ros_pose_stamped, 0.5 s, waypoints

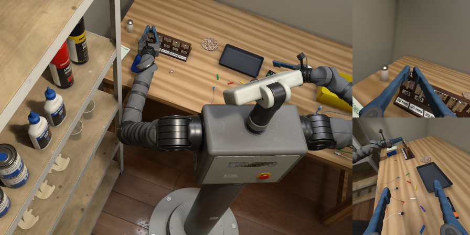R 474 -249 168, 47 69 -55, 82 -57 -2, 124. L 769 278 118, 99 -10 -8, -10 -99 4, 7. Camera -526 396 1495, 50 -13 -86, -7 -99 11
right_pose: {position: {x: 0.4737, y: -0.2492, z: 0.1681}, orientation: {x: -0.783, y: -0.403, z: -0.416, w: 0.226}}
right_gripper: {position: 0.1240}
left_pose: {position: {x: 0.7688, y: 0.2783, z: 0.1177}, orientation: {x: 0.734, y: -0.024, z: 0.677, w: 0.049}}
left_gripper: {position: 0.0073}

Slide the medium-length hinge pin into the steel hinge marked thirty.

right_pose: {position: {x: 0.4739, y: -0.2491, z: 0.1680}, orientation: {x: -0.783, y: -0.403, z: -0.416, w: 0.227}}
left_pose: {position: {x: 0.7685, y: 0.2785, z: 0.1204}, orientation: {x: 0.735, y: -0.024, z: 0.676, w: 0.047}}
left_gripper: {position: 0.0077}
